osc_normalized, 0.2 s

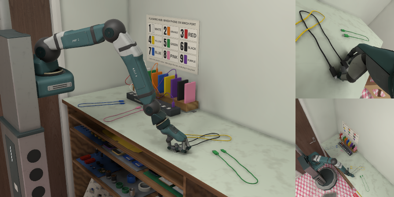R 419 -485 -5, 11 8 -99, 42 -91 -2, 13, tips 17 27 106, 18 67 107, 6 43 74. Base. Camera -550 -1573 732, 56 76 -32, 80 -60 -1

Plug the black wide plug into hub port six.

[-0.004, -0.001, 0.002, -0.006, 0.002, -0.001, 0.81, -0.002, 0.032, 0.000, 0.001, -0.029, 0.002, 0.000, 0.000, 0.000, 0.000, 0.000, 0.000]
